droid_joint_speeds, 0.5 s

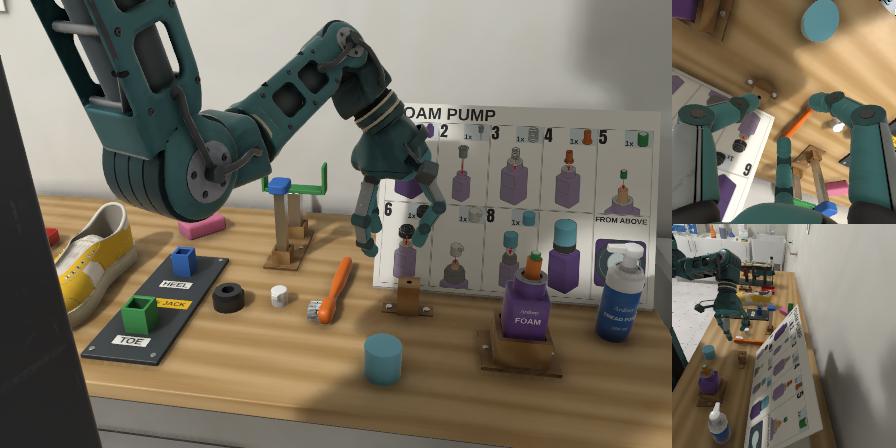R joints 19 8 101 -36 -90 -120, 411 -184 145, 0 -1 -100, -9 100 -1, 61, tips 0 -39 152, 34 19 152, -34 19 152. Torso joints 840. Base. Camera -249 -270 482, 88 21 -44, 23 -97 -1

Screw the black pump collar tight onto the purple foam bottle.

[-0.63, -0.02, -0.25, -0.14, -0.37, 0.87, 0.59, 0.000, 0.000, 0.000, 0.000, 0.000, 0.000, 0.000, 0.000, 0.000, 0.000, 0.000, 0.000, 0.000]
